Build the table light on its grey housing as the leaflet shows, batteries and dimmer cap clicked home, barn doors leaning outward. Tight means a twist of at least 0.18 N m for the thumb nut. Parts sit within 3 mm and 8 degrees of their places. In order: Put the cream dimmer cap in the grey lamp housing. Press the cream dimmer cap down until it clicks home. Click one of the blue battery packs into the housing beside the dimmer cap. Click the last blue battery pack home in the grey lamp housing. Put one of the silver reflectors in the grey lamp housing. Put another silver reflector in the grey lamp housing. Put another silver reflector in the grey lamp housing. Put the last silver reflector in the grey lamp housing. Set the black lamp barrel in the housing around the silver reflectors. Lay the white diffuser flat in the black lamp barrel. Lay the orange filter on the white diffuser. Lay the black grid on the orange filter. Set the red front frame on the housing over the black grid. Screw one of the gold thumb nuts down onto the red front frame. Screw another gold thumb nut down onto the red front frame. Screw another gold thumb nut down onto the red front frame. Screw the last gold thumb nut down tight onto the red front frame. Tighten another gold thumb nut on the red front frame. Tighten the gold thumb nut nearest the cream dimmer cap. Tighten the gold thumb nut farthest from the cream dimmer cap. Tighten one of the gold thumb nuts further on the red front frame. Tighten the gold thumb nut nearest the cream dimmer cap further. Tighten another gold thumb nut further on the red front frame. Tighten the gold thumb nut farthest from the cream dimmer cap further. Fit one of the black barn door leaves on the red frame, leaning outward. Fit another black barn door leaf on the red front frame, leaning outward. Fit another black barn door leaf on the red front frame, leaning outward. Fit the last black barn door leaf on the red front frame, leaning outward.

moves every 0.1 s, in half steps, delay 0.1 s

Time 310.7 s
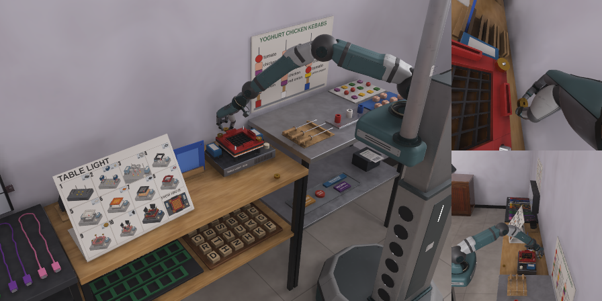C532 R493728662502598518401499517009t515529624i516563625m507544564e587620623

R566430479
R565472481
R555508485
R534528491
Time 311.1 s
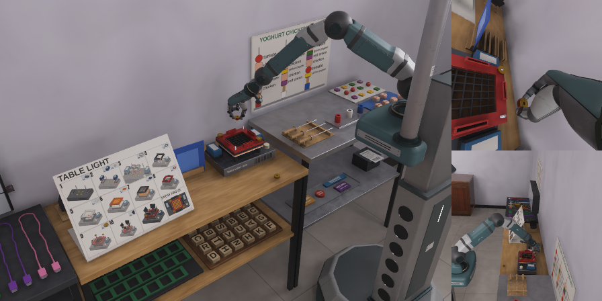C532 R504717658502598518402499518010t515529624i516563625m507545562e593607621

R514526497
R504518500
R500506500500500500500
R500500500
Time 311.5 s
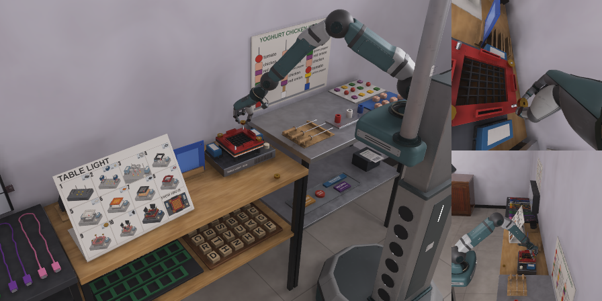C532 R509722657503598518402500518010t515529624i516563625m507545562e594607621

hold
hold
R500504500501498503500
R501510498505498504500
R501518498505498504500
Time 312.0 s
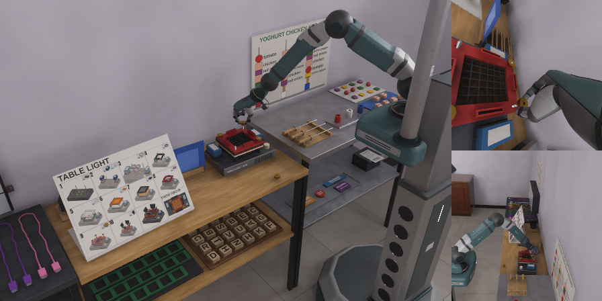C532 R509723657502598519402498518010t515529624i516563625m507545562e593608621

R501522498503498503500
R501522498
R500518500
hold
